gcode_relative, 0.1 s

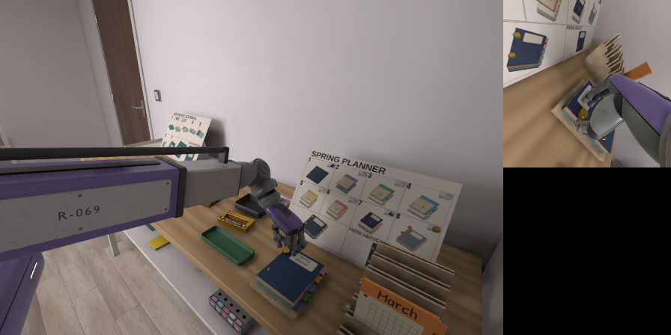R 667 93 60, -9 -7 -99, 47 -88 2, 33, tips 15 23 122, 23 71 123, 6 71 123, -8 31 78, -18 32 70. Base. Camera 321 -305 517, 46 80 -38, 87 -49 1

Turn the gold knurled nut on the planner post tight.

G91 G1 X-0.8 Y0.7 Z0.2 A-0.1 B0.0 C11.8 S32.6
